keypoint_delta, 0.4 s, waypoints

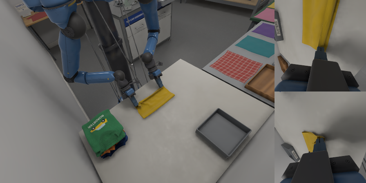R -135 764 494, 34 83 -44, -51 56 65, 2. L 51 764 637, 34 83 -45, -51 56 65, 0. Base. Camera 796, -13 78 61, 99 16 0

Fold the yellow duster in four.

R504493495497502503501497497 L504493495501498500497504505 B500500500
